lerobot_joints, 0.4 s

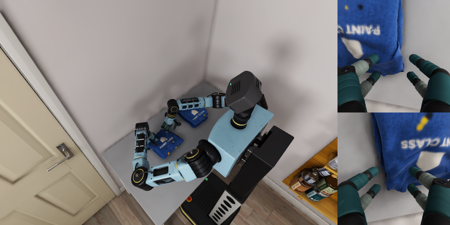R joints 52 11 -67 79 56 -86 -32, 473 26 58, 0 18 -98, 0 98 18, 52, tips 19 -34 131, 19 34 131, -19 34 131, -19 -34 131. L joints 45 46 -58 96 68 -83 -49, 474 198 58, 0 -17 -99, 1 99 -17, 53, tips 19 35 131, 19 -34 131, -19 -34 131, -19 34 131. Torso joints 742. Base. Camera -90 547 1146, 47 -44 -76, -69 -72 -2
{"right_j1.pos": 52.0, "right_j2.pos": 11.0, "right_j3.pos": -67.0, "right_j4.pos": 78.8, "right_j5.pos": 56.1, "right_j6.pos": -85.6, "right_j7.pos": -31.5, "right_grip.pos": 47, "right_thumb_x.pos": 18.8, "right_thumb_y.pos": -34.5, "right_thumb_z.pos": 131.0, "right_index_x.pos": 18.6, "right_index_y.pos": 34.1, "right_index_z.pos": 131.0, "right_middle_x.pos": -18.6, "right_middle_y.pos": 34.4, "right_middle_z.pos": 131.0, "right_ring_x.pos": -18.6, "right_ring_y.pos": -34.2, "right_ring_z.pos": 131.1, "left_j1.pos": 44.7, "left_j2.pos": 46.3, "left_j3.pos": -58.0, "left_j4.pos": 96.2, "left_j5.pos": 67.7, "left_j6.pos": -82.8, "left_j7.pos": -49.4, "left_grip.pos": 47, "left_thumb_x.pos": 18.9, "left_thumb_y.pos": 34.7, "left_thumb_z.pos": 131.5, "left_index_x.pos": 18.6, "left_index_y.pos": -34.0, "left_index_z.pos": 131.1, "left_middle_x.pos": -18.6, "left_middle_y.pos": -34.1, "left_middle_z.pos": 131.3, "left_ring_x.pos": -18.6, "left_ring_y.pos": 33.8, "left_ring_z.pos": 131.3, "t1.pos": 741.6, "forward.pos": 0.0, "left.pos": 0.0, "turn_left.pos": 0.0}

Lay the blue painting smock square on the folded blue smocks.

{"right_j1.pos": 51.4, "right_j2.pos": 10.6, "right_j3.pos": -67.8, "right_j4.pos": 77.8, "right_j5.pos": 55.2, "right_j6.pos": -84.8, "right_j7.pos": -31.7, "right_grip.pos": 47, "right_thumb_x.pos": 18.8, "right_thumb_y.pos": -34.7, "right_thumb_z.pos": 131.0, "right_index_x.pos": 18.6, "right_index_y.pos": 34.5, "right_index_z.pos": 131.0, "right_middle_x.pos": -18.6, "right_middle_y.pos": 34.8, "right_middle_z.pos": 131.0, "right_ring_x.pos": -18.6, "right_ring_y.pos": -34.6, "right_ring_z.pos": 131.1, "left_j1.pos": 43.8, "left_j2.pos": 46.1, "left_j3.pos": -58.4, "left_j4.pos": 95.5, "left_j5.pos": 67.0, "left_j6.pos": -81.6, "left_j7.pos": -49.9, "left_grip.pos": 47, "left_thumb_x.pos": 18.9, "left_thumb_y.pos": 34.9, "left_thumb_z.pos": 131.5, "left_index_x.pos": 18.6, "left_index_y.pos": -34.4, "left_index_z.pos": 131.1, "left_middle_x.pos": -18.6, "left_middle_y.pos": -34.5, "left_middle_z.pos": 131.4, "left_ring_x.pos": -18.6, "left_ring_y.pos": 34.2, "left_ring_z.pos": 131.4, "t1.pos": 741.6, "forward.pos": 0.1, "left.pos": -0.2, "turn_left.pos": 0.0}
